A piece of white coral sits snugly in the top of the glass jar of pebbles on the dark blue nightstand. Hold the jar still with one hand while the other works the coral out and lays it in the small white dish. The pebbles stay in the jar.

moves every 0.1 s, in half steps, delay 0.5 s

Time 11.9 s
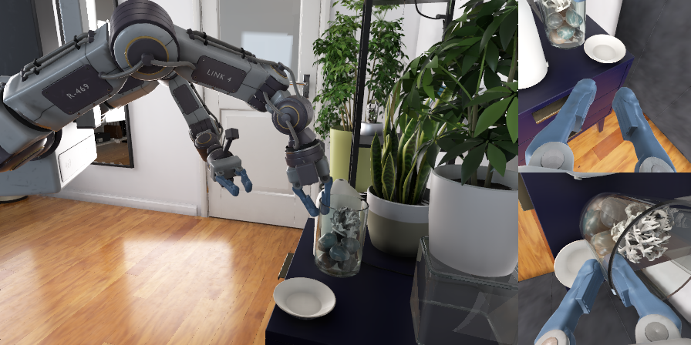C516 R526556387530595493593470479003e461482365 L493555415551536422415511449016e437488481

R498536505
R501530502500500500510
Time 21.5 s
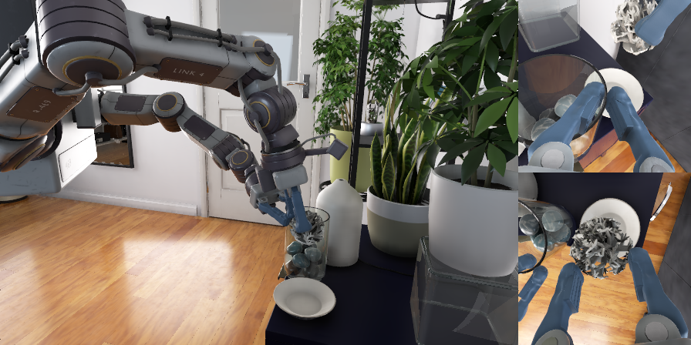C516 R518556367530595504515500401041e456489333 L517561387551536422415511449002e443517462

R499556498
R499540498500500496516
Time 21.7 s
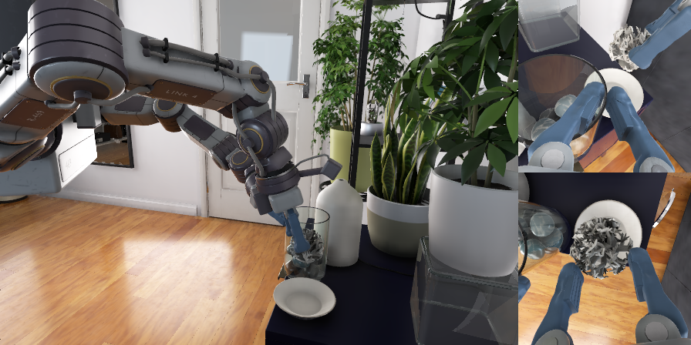C516 R518563366533594505515500401041e456492332 L517561387551536422415511449002e443517462

R499524498499500498500
R500512500
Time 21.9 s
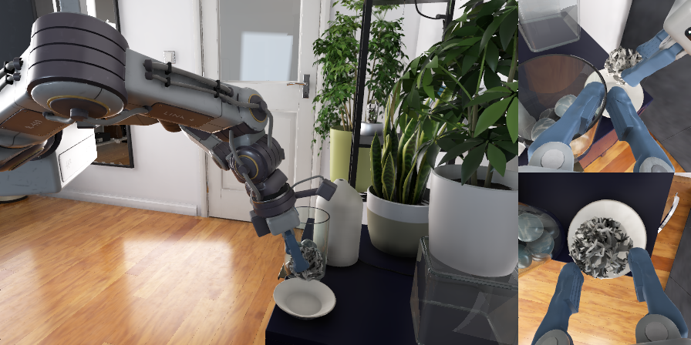C516 R518573367538592506515500401041e458497330 L517561387551536422415511449002e443517462

hold
hold
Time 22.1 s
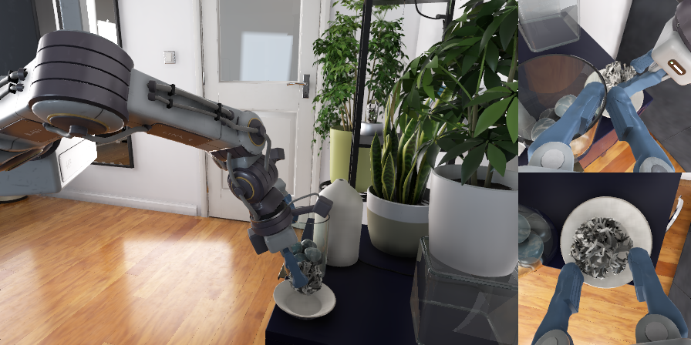C516 R518579366540591506515500401041e458501329 L517561387551536422415511449002e443517462

hold
R500496500 L500500500500500500511
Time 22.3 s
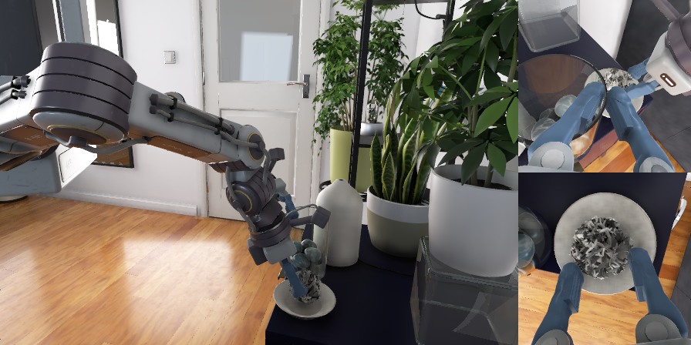C516 R518581366541591507515500401041e458501329 L517561387551536422415511449002e443517462

R500474500
R497448499498496501497
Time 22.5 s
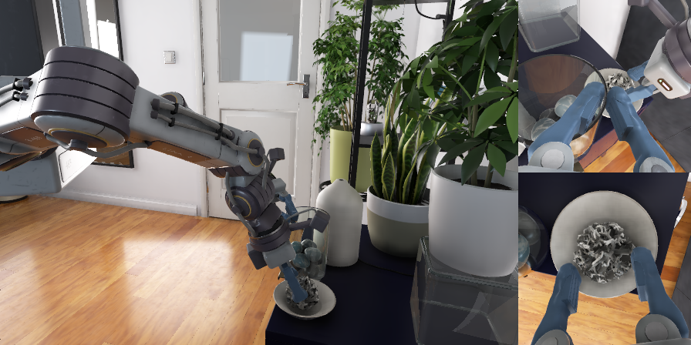C516 R518583366542591506515500401050e459502329 L517561387551536422415511449002e443517462

R495424498493486503500
R490414497485476506493 L500496500
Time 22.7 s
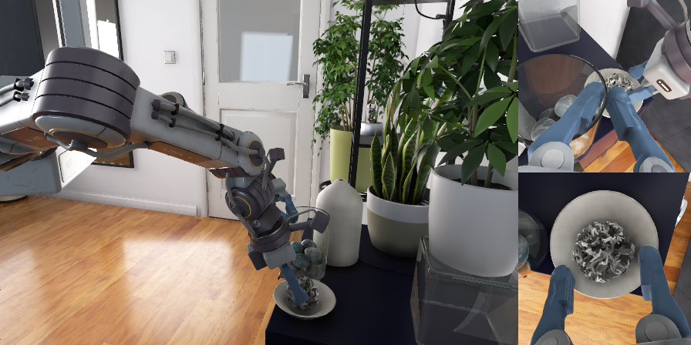C516 R518583366542591506515500401057e459502329 L517561387551536422415511449002e443517462

R486414497480468508500 L500476500
R484418498476464510495 L496458506502500499515
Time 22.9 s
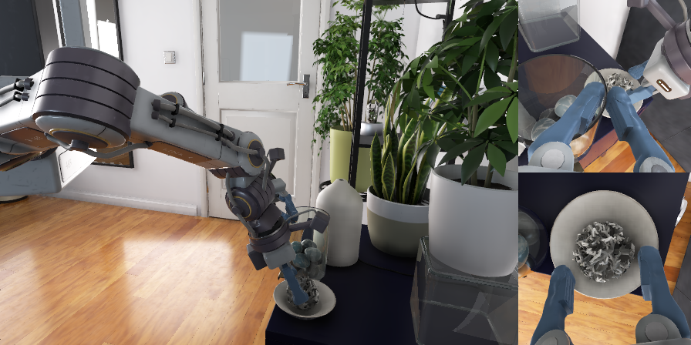C516 R518582366542591506515500401057e458502329 L517561387551536422415511449003e443517462

R483422500476462510500 L473456530
R484428502476460510494 L447466556500500500527
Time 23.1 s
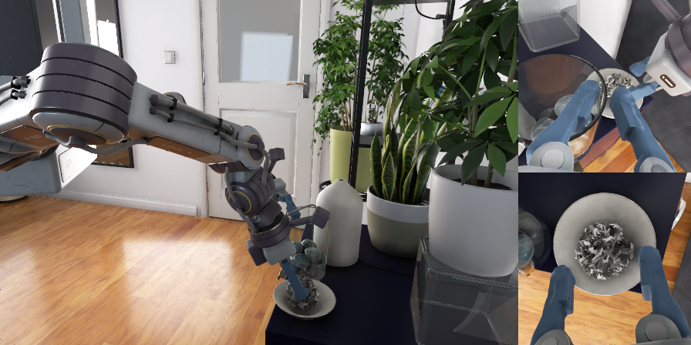C516 R518578366541591506516499401055e457499328 L517561387551536422415511449017e443517462

R484436515476460510500 L424480580
R488446530474460510492 L410490592500500500526e480420601
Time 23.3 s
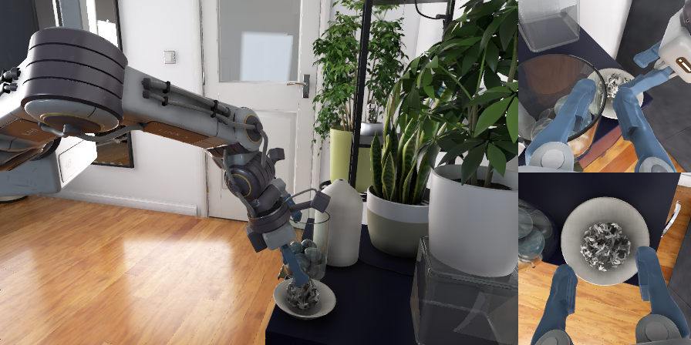C516 R517571366540592505523496403050e456495329 L517561387551536422415511449017e443516463

R494462556474460510500 L404494594e474434601
R503476583474460510489 L406498594500502500517e469444594
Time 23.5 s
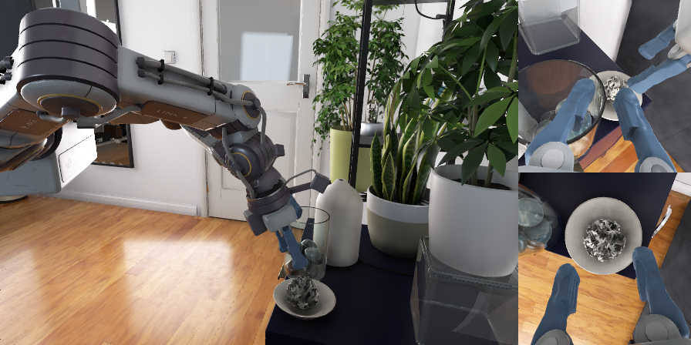C516 R516564366537593503533490406045e455491330 L517557388551536422415511449025e443511465

R505490605476460510500 L419498582e471460578
R510498621476460510488 L435498565
